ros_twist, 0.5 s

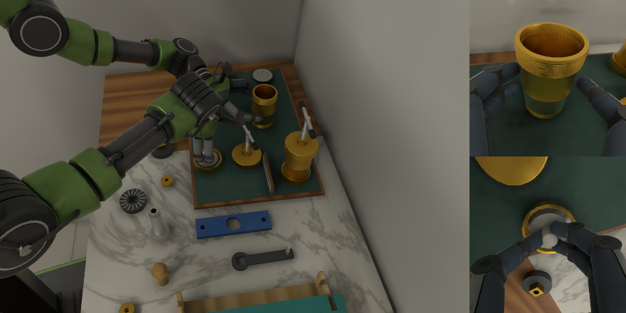R 476 67 51, 0 0 -100, -45 -89 0, 6, tips 0 -13 144, 12 11 146, -12 11 146. L 641 159 64, 84 -42 -33, -45 -89 0, 63, tips 0 42 146, 12 -38 147, -12 -39 147. Base. Camera 344 -478 720, 22 59 -78, 94 -33 1

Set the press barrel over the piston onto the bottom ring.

right_twist: {linear: {x: 0.000, y: 0.001, z: -0.001}, angular: {x: 0.00, y: 0.00, z: 0.00}}
right_gripper: {position: 0.000}
right_thumb: {thumb_x: 0.000, thumb_y: 0.000, thumb_z: 0.000}
right_index: {index_x: 0.000, index_y: 0.000, index_z: 0.000}
right_middle: {middle_x: 0.000, middle_y: 0.000, middle_z: 0.000}
left_twist: {linear: {x: 0.006, y: -0.003, z: -0.009}, angular: {x: 0.00, y: 0.00, z: 0.00}}
left_gripper: {position: 0.040}
left_thumb: {thumb_x: 0.000, thumb_y: -0.008, thumb_z: -0.002}
left_index: {index_x: 0.000, index_y: 0.008, index_z: 0.000}
left_middle: {middle_x: 0.000, middle_y: 0.007, middle_z: -0.002}
cmd_vel: {linear: {x: 0.000, y: 0.000}, angular: {z: 0.000}}
